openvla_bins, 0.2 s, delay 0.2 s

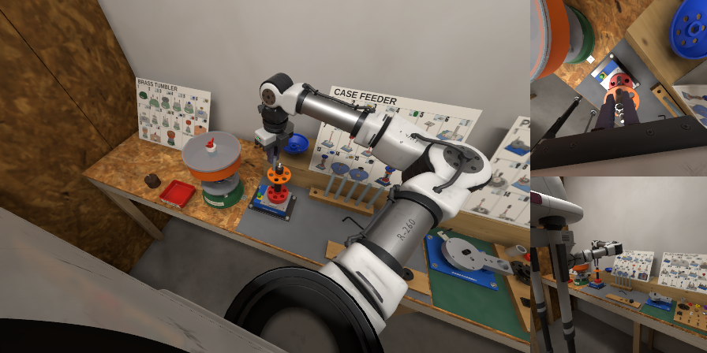R 27 -61 631, -1 64 77, 78 -48 40, 14. Base. Camera 669, 0 -64 -77

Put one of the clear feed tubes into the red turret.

128 130 131 128 128 128 21 128 128 128
